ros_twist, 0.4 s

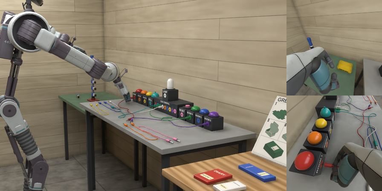R 815 161 23, 47 35 -81, -10 -89 -44, 0, tips 24 45 134, 28 66 136, 9 55 93. L 586 526 302, 31 -35 -88, -76 -65 0, 10, tips 25 -36 133, 26 -80 136, 8 -54 93. Base. Camera -347 -2400 553, 44 88 -17, 89 -45 -1

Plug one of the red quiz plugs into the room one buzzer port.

right_twist: {linear: {x: 0.033, y: -0.001, z: -0.001}, angular: {x: 0.00, y: 0.00, z: 0.00}}
right_gripper: {position: 0.000}
right_thumb: {thumb_x: 0.004, thumb_y: 0.029, thumb_z: -0.016}
right_index: {index_x: 0.004, index_y: -0.028, index_z: -0.018}
right_middle: {middle_x: 0.000, middle_y: 0.000, middle_z: -0.006}
left_twist: {linear: {x: 0.000, y: 0.000, z: 0.000}, angular: {x: 0.00, y: 0.00, z: 0.00}}
left_gripper: {position: 0.010}
left_thumb: {thumb_x: 0.000, thumb_y: 0.000, thumb_z: 0.000}
left_index: {index_x: 0.000, index_y: 0.000, index_z: 0.000}
left_middle: {middle_x: 0.000, middle_y: 0.000, middle_z: 0.000}
cmd_vel: {linear: {x: 0.000, y: 0.000}, angular: {z: 0.000}}
